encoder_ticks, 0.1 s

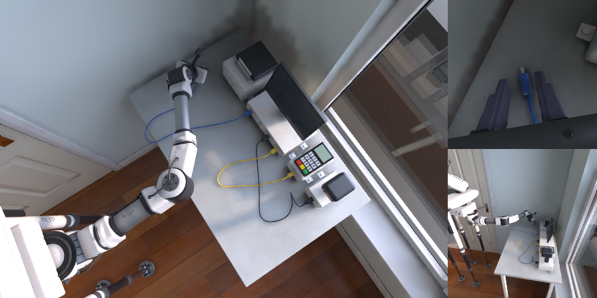R joints 1 97 -101 72 -101 50 37, 860 437 45, 46 39 -80, 66 -75 1, 30. Torso joints 601. Base. Camera 685 -113 1182, 9 19 -98, 89 -46 0
2058,3154,894,2862,893,2620,2474,30,601,0,0,2048

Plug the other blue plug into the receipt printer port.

2039,3159,908,2828,917,2636,2449,53,601,0,0,2048
